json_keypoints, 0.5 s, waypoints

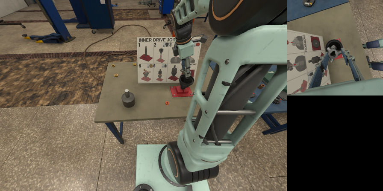R 473 -111 205, 3 -38 -93, -100 -6 0, 49. Base. Head 0 53. Camera -5 135 589, 61 0 -79, 0 -100 0
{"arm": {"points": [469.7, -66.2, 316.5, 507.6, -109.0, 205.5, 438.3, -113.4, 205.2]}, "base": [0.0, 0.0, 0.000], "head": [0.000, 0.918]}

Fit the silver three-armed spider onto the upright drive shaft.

{"arm": {"points": [471.1, -93.5, 299.4, 504.5, -136.8, 188.4, 444.5, -140.6, 188.1]}}
